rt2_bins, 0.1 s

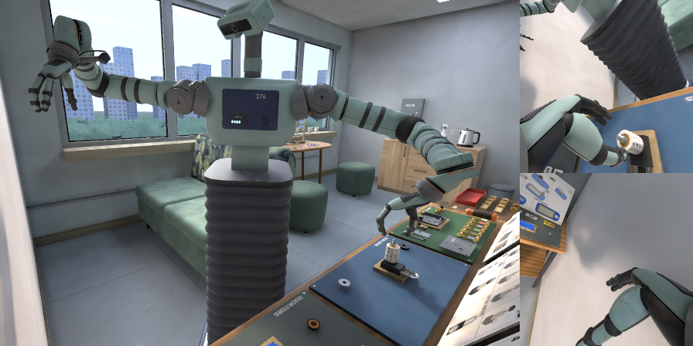R 359 -430 399, 0 0 -100, 100 0 0, 81, tips 13 -10 103, 18 89 104, 3 90 105. L 353 401 117, 0 1 -100, 18 98 1, 46, tips 13 -10 105, 20 -68 105, 5 -68 106. Base. Camera 989 58 421, -97 -2 -25, -3 100 4

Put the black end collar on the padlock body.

0 128 128 128 128 128 128 0 128 128 128 128 128 128 128 128 128 114 139 129 128 128 131 109 128 128 128 128 128 128 128 128 128 128 128 128
